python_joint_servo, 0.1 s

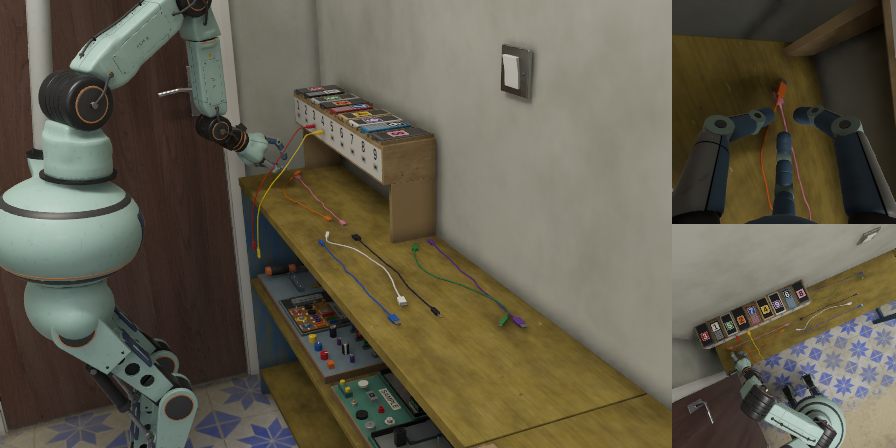R joints -26 47 122 12 -51 55, 515 231 822, 78 22 -59, 52 -75 40, 25, tips 0 -21 147, 18 10 146, -18 10 147. Torso joints 277. Base. Camera -199 -1724 1460, 38 85 -37, 90 -43 -5
arm.servo_j([-0.449, 0.818, 2.133, 0.216, -0.889, 0.961])
arm.gripper.move(0.025)
arm.move_thumb(0.000, -0.021, 0.147)
arm.move_index(0.018, 0.010, 0.146)
arm.move_middle(-0.018, 0.010, 0.147)
torso.move(0.277)
base.move(0.000, 0.000, 0.000)

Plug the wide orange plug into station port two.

arm.servo_j([-0.439, 0.832, 2.137, 0.191, -0.928, 0.972])
arm.gripper.move(0.026)
arm.move_thumb(0.000, -0.021, 0.146)
arm.move_middle(-0.018, 0.010, 0.146)
